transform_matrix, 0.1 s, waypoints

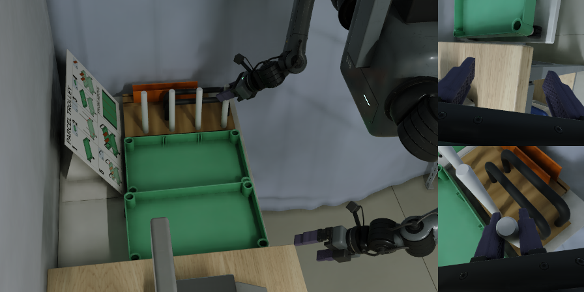R 307 -455 146, 63 -38 -68, -51 -86 0, 23. L 191 191 186, 66 -36 -66, -69 8 -72, 94. Base. Camera 647 996 1519, -16 -66 -74, -98 17 6
right matrix: 0.582 -0.514 0.630 0.307 -0.351 -0.858 -0.375 -0.455 0.733 -0.003 -0.680 0.146; gripper: 0.023
left matrix: -0.310 -0.685 0.659 0.191 -0.931 0.078 -0.357 0.191 0.193 -0.724 -0.662 0.186; gripper: 0.094
base: 0.000 0.000 0.000

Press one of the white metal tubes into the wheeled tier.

right matrix: 0.617 -0.423 0.664 0.307 -0.290 -0.906 -0.309 -0.438 0.732 -0.002 -0.681 0.223; gripper: 0.000
left matrix: -0.309 -0.689 0.656 0.191 -0.931 0.080 -0.355 0.190 0.192 -0.720 -0.667 0.186
